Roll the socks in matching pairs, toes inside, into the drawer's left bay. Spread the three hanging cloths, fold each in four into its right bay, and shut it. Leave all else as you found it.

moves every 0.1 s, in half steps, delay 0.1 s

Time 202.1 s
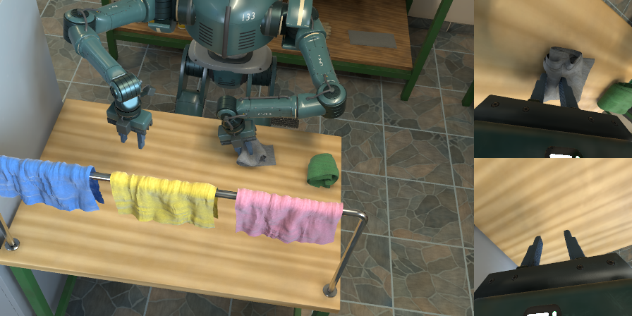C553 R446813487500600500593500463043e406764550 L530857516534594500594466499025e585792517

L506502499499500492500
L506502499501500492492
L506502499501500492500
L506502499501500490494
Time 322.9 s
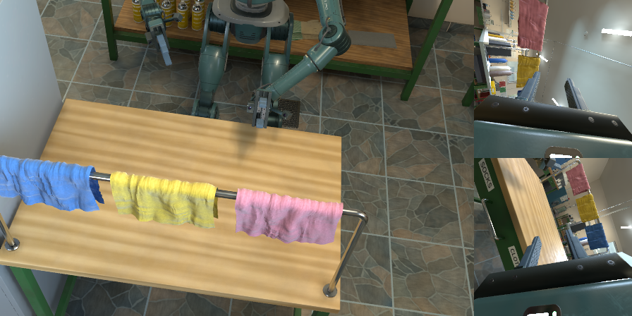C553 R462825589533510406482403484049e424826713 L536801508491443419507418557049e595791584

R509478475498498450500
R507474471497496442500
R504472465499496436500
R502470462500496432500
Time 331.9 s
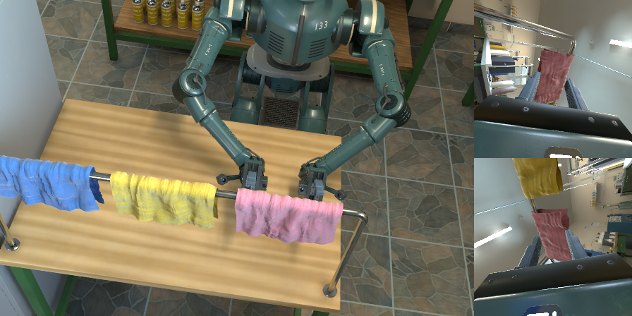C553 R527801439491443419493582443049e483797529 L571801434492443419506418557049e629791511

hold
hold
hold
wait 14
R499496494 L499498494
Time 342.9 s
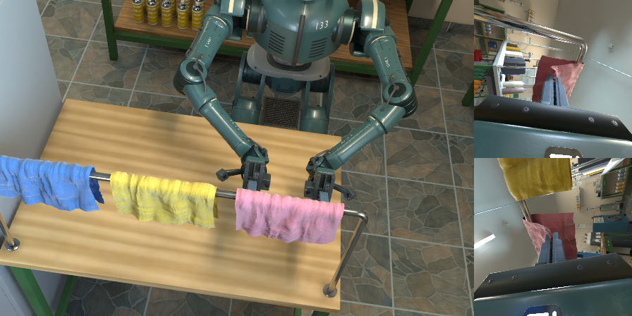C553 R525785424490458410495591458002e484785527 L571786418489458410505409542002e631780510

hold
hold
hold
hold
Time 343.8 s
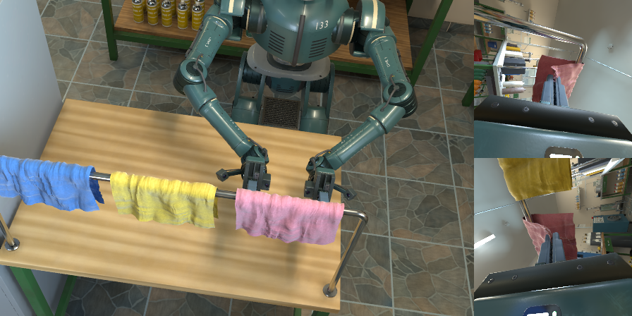C553 R525785424490458410495591458002e484785527 L571786418489458410505409542002e631780510

R501496512504500500500 L501494512506498499500
R503492524508500499500 L503488524510498499500
R504488532512500499500 L504486532512500499500
R506486538514500498500e469470513 L504484538514500498500e531464509
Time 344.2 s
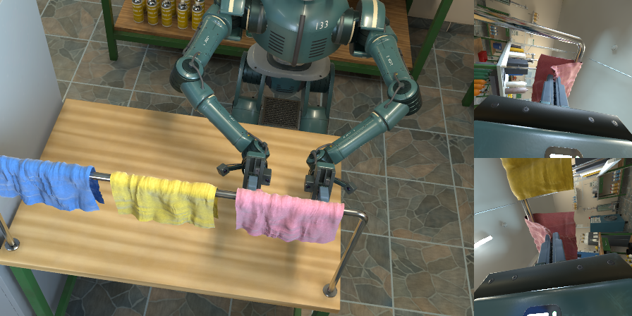C553 R526784427489462408496592462002e481784528 L571785422489463408504407537002e633778511

R506486538516500498500 L504484540516500498500e531464511
R504486538516500498500 L504484540516500498500e529468511
R504484540516498498500 L504482540516500498500e527470511
R504484540516500498500 L504482540516500498500e526464513
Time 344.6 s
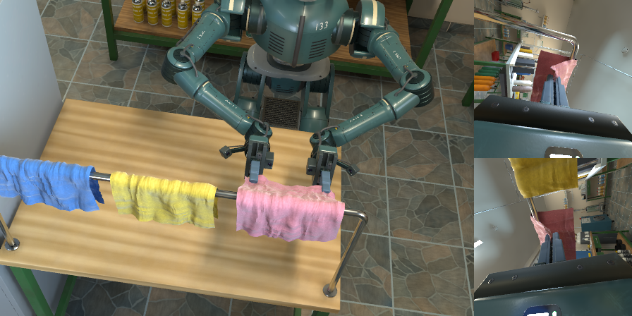C553 R527781435489473404497596473002e475778531 L572781430489473404503404527002e640771513

R504484540516500498500 L504482540516498498500
R506484540516500498500 L504482540516498498500
R504484538516500498500 L504482540516500498500
R504480538516500498500 L504480540518500498500
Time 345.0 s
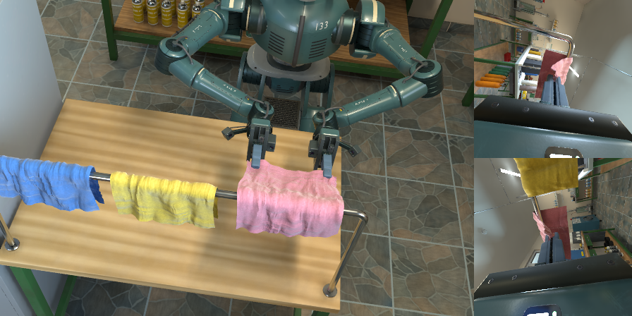C553 R528777444489484402498599484002e470773534 L572778439489484402502401516002e645764515

R504478540518500496500 L506478538518500498500
R504478540518500496500 L504476538518500496500
R506478538518500498500e492464515 L504478538518500496500
R506478540518500498500 L504478540518500498500e514464521
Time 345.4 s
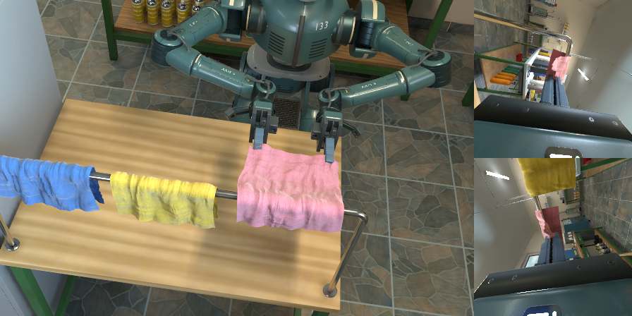C553 R529773452489497401500600497002e467768537 L573773447489497401500400503002e650758519

R504478540518500498500 L506480540518500498500
R504482540518500498500 L504482540520500498500
R504486540518500498500 L504486540520500498500
R505490542520500498500 L507490542518498498500
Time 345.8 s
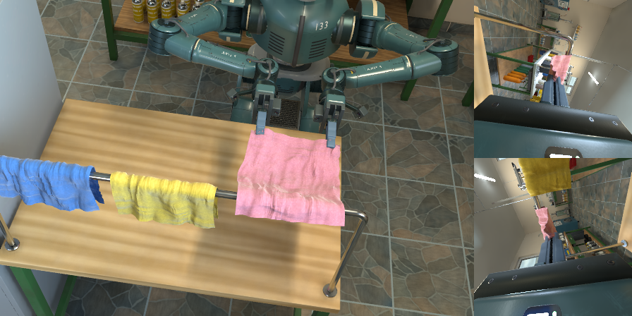C553 R530769460489510401501599510002e465761541 L574769455489511401498401489002e653751523

R505494544520500498500 L507494544518498498500
R505496544518500498500 L505496544520500498500
R505498546518500498500 L505498544520500498500
R505498548520500498500 L507500545520500498500e508476519
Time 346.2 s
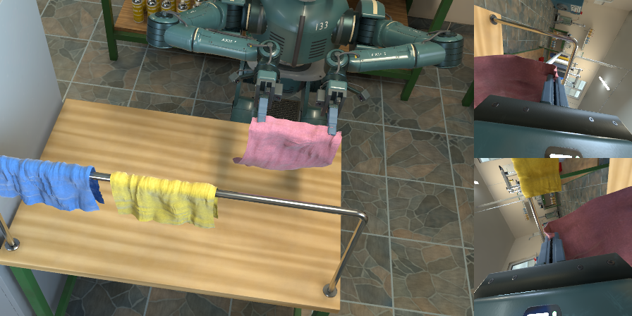C553 R531768470490524403503597523002e464757543 L575768465489524404497403476002e655747526

R505500546520500498500 L505500548520500498500
R505502546518500498500e501480510 L505500546518500496500
R507502544518500498500e501480510 L505502544518500496500
R506502534514500498500 L504502534514500498500
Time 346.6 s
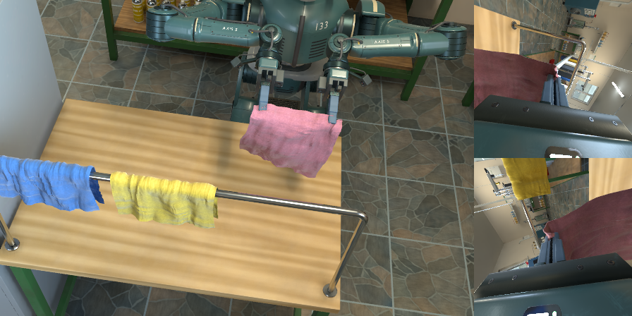C553 R532768480490537407504593536002e464754545 L577768475490537408495407463002e657743530

R502500522508500499500 L502502522510500499500
R501502508504500500500
L500500502
R500500500
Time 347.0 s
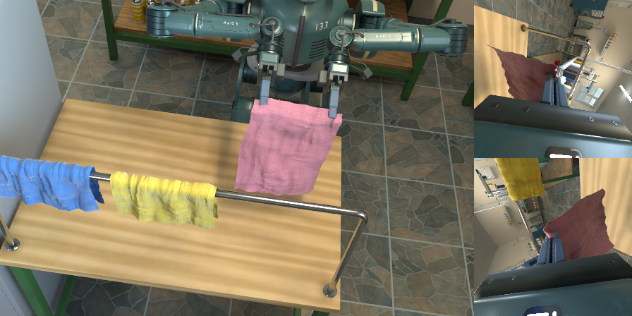C553 R532768484490542410505591541002e464752546 L577768479490542410495409458002e657742531

hold
hold
hold
hold
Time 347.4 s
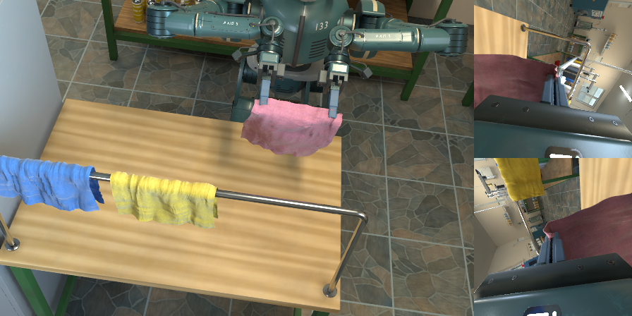C553 R532768484490542410505591542002e464752546 L577768479490542410495409458002e657742531

hold
hold
hold
hold
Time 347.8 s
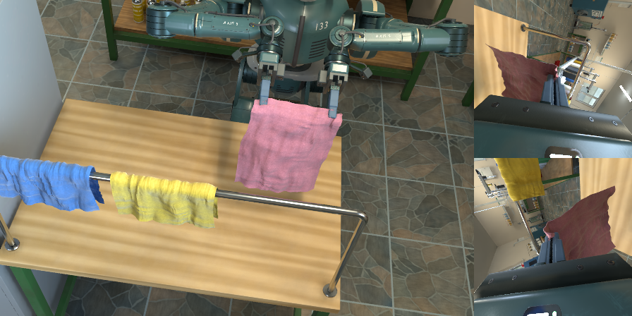C553 R532768484490542410505591541002e464752546 L577768479490542410495409458002e657742531

hold
hold
hold
hold
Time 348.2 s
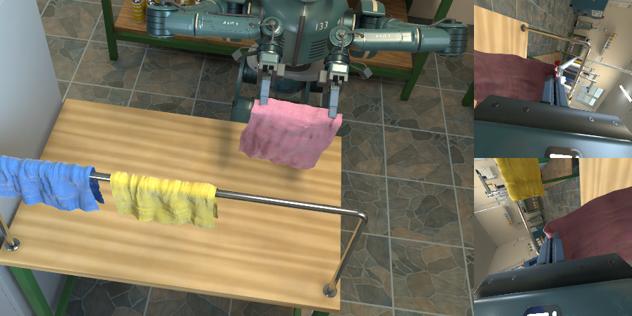C553 R532768484490542410505591541002e464752546 L577768479490542410495409458002e657742531

hold
hold
hold
hold
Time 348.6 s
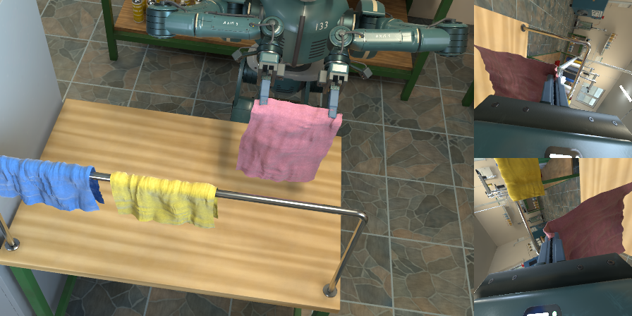C553 R532768484490542410505591541002e464752546 L577768479490542410495409458002e657742531

hold
hold
hold
hold
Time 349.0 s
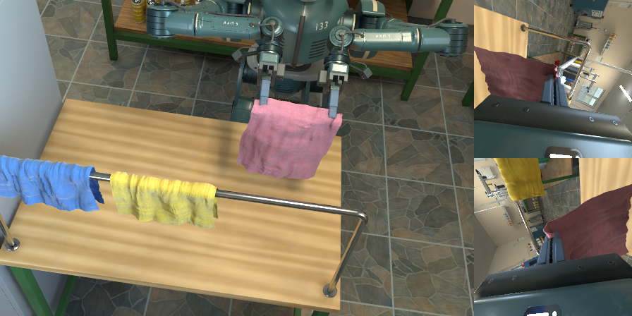C553 R532768484490542410505591541002e464752546 L577768479490542410495409458002e657742531

hold
hold
hold
hold
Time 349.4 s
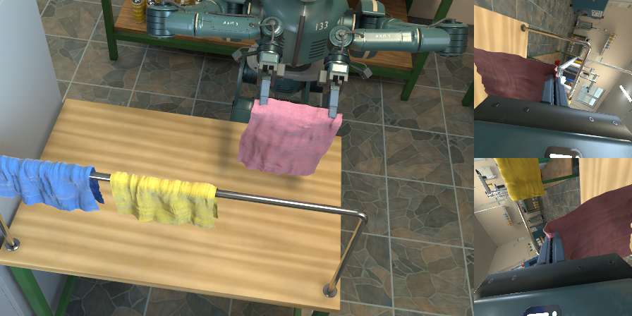C553 R532768484490542410505591541002e464752546 L577768479490542410495409458002e657742531

hold
hold
hold
hold
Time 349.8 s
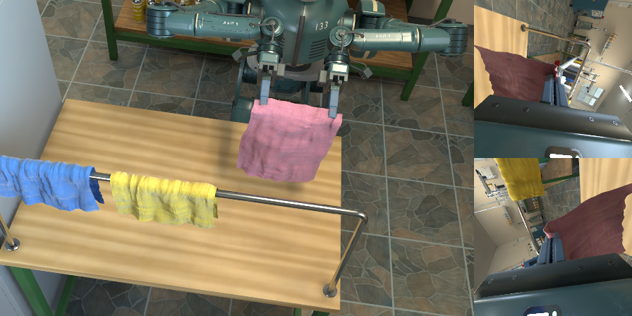C553 R532768484490542410505591541002e464752546 L577768479490542410495409458002e657742531

hold
hold
hold
hold
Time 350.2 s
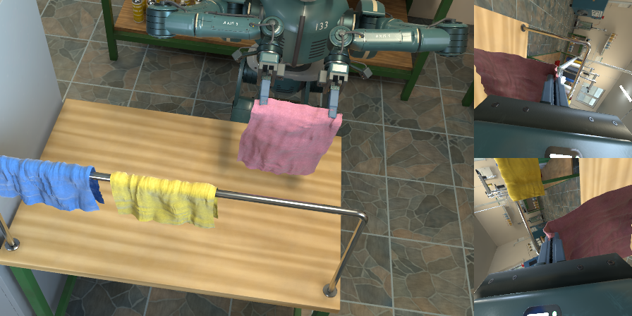C553 R532768484490542410505591541002e464752546 L577768479490542410495409458002e657742531

hold
hold
hold
hold
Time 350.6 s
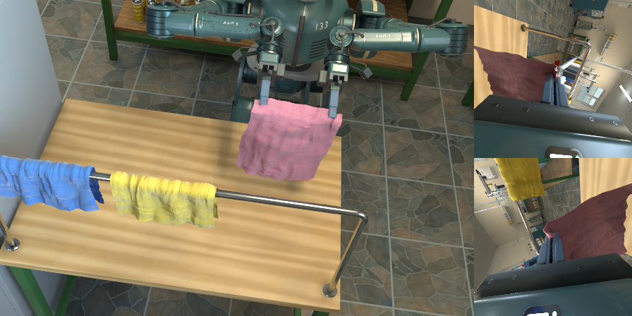C553 R532768484490542410505591541002e464752546 L577768479490542410495409458002e657742531

hold
hold
hold
hold
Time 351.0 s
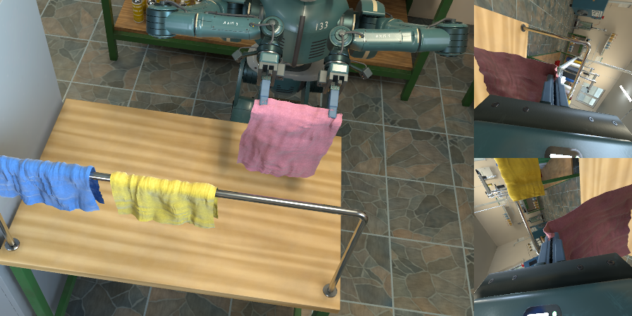C553 R532768484490542410505591541002e464752546 L577768479490542410495409458002e657742531

hold
hold
hold
hold
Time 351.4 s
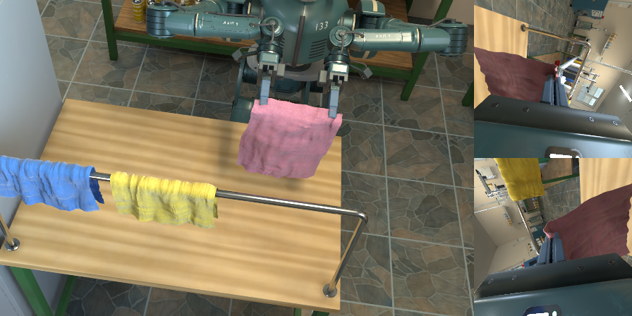C553 R532768484490542410505591541002e464752546 L577768479490542410495409458002e657742531

hold
hold
hold
hold
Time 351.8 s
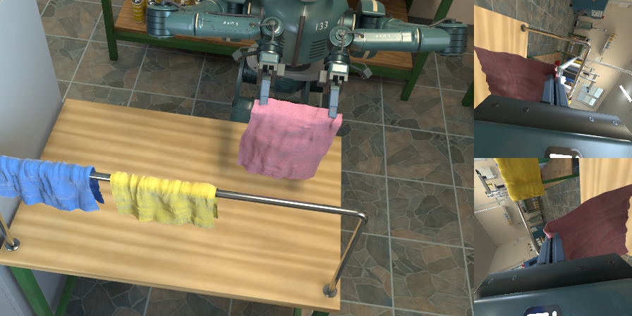C553 R532768484490542410505591541002e464752546 L577768479490542410495409458002e657742531

hold
B500496500
B500490500
B500483500
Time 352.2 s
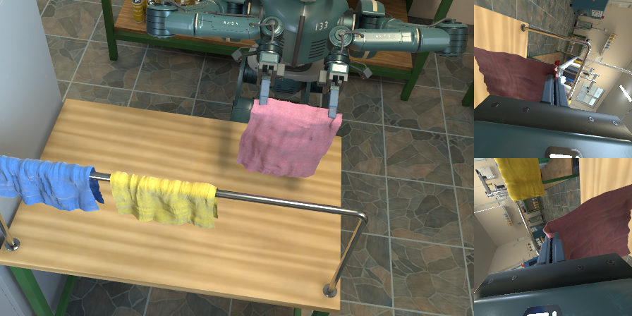C553 R532768484490542410504591542002e463752546 L576768479490542410495409458002e657742531

B501477500
B501472500
B501469500
B501466500
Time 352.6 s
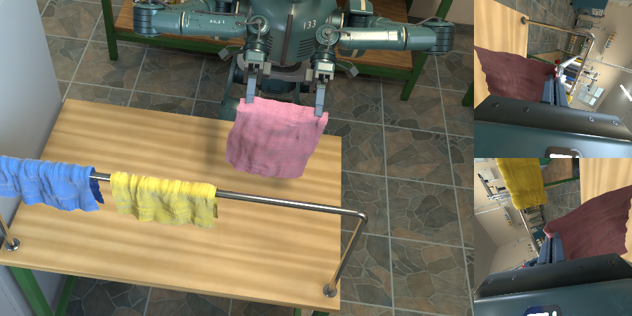C553 R521768484490542410505591542002e454752547 L566768479490542410495409458002e648742532

B501464500
B501463500
B500464500
B500467500
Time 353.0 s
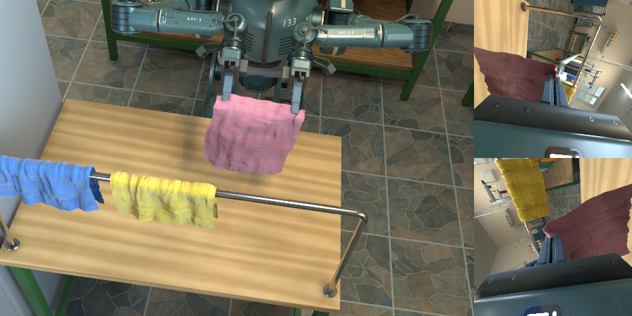C553 R506768486490542410505591542002e440752548 L551768481490542410495409458002e633742533

B501470500
B501474501
B501478501
B500484500
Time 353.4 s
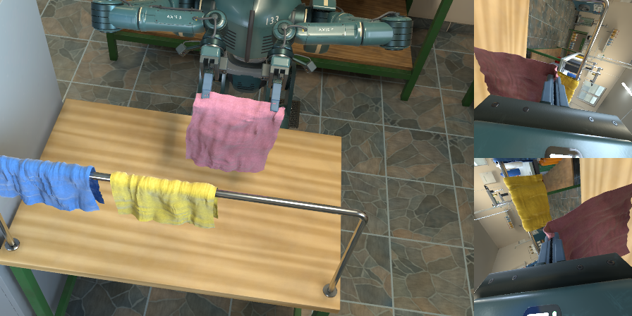C553 R494768487490542410505591542002e427752549 L539768482490542410495409458002e620742535

B500491499
hold
hold
hold
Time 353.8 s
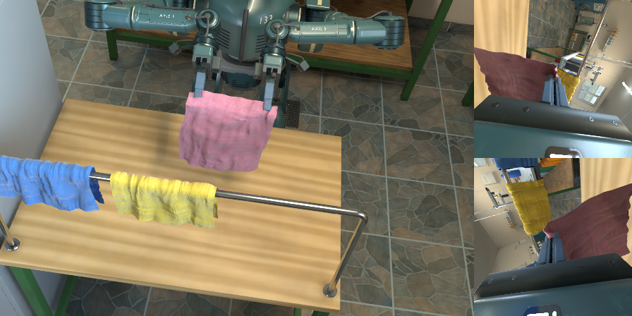C553 R491768487490542410505591541002e422752550 L535768482490542410495409458002e616742535

L500500500
hold
hold
R499500494 L499500494
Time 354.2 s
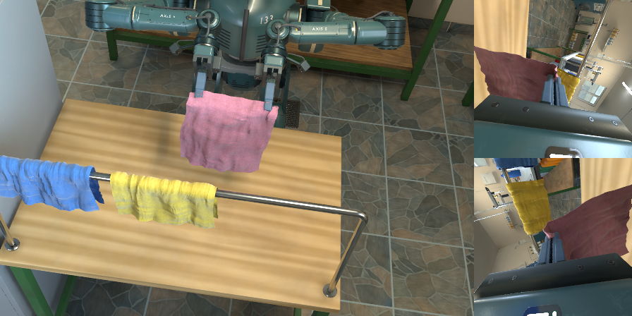C553 R491768487490542410505591542002e422752550 L536768482490542410495409458002e616742535

R499500488 L499500488
R498502478 L498502478
R497502470 L497502470
R496502466502500500500 L496502466
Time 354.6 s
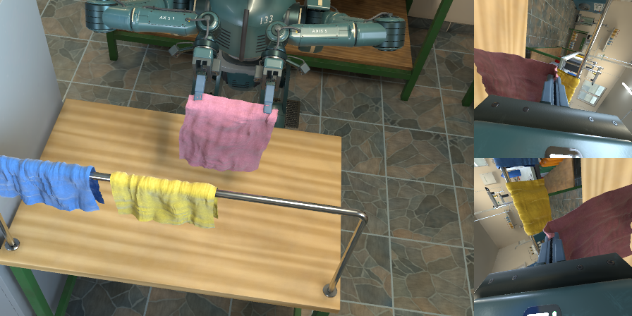C553 R490768484490542410505591542002e422752549 L535768479490542410495409458002e616742534

R496502464 L494502464
R496502464 L496502464
R494504464 L496504464502500500500
R496504464 L496504464
